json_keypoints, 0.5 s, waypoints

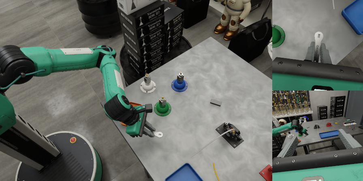R 455 -64 1222, 37 93 -7, 93 -36 10, 110. L 502 482 922, 47 30 -83, 55 -84 0, 15. Camera 757 260 1722, -46 33 -82, 69 72 -10
{"right": {"points": [410.7, -175.0, 1230.4, 394.7, -40.3, 1215.4, 515.3, -87.3, 1228.1]}, "left": {"points": [445.2, 445.5, 1021.7, 511.3, 467.5, 922.4, 492.3, 496.7, 922.4]}}

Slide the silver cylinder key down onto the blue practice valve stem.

{"right": {"points": [410.2, -174.9, 1230.4, 394.3, -40.2, 1215.5, 514.8, -87.3, 1228.3]}, "left": {"points": [399.4, 548.4, 1110.4, 467.5, 552.7, 1011.1, 463.1, 572.7, 1011.1]}}
